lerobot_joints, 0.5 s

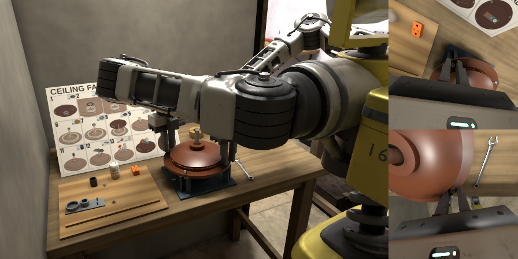R joints 104 -2 -121 95 -77 58 81, 363 51 90, 0 0 -100, 15 -99 0, 20. L joints 92 31 -110 78 -84 72 54, 521 179 90, 0 0 -100, 15 -99 0, 13. Torso joints 430. Base. Camera -254 493 542, 80 -42 -42, -47 -88 -1
{"right_j1.pos": 104.0, "right_j2.pos": -1.7, "right_j3.pos": -121.0, "right_j4.pos": 95.3, "right_j5.pos": -76.9, "right_j6.pos": 58.2, "right_j7.pos": 80.7, "right_grip.pos": 18, "left_j1.pos": 92.1, "left_j2.pos": 31.0, "left_j3.pos": -110.2, "left_j4.pos": 77.6, "left_j5.pos": -83.8, "left_j6.pos": 71.8, "left_j7.pos": 54.0, "left_grip.pos": 12, "t1.pos": 430.5, "forward.pos": 0.0, "left.pos": 0.0, "turn_left.pos": 0.0}

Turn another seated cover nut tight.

{"right_j1.pos": 100.8, "right_j2.pos": 0.7, "right_j3.pos": -117.6, "right_j4.pos": 95.4, "right_j5.pos": -80.7, "right_j6.pos": 62.0, "right_j7.pos": 20.7, "right_grip.pos": 12, "left_j1.pos": 94.1, "left_j2.pos": 31.4, "left_j3.pos": -113.4, "left_j4.pos": 78.7, "left_j5.pos": -81.8, "left_j6.pos": 70.0, "left_j7.pos": 114.1, "left_grip.pos": 12, "t1.pos": 429.7, "forward.pos": 0.1, "left.pos": 0.0, "turn_left.pos": 0.0}
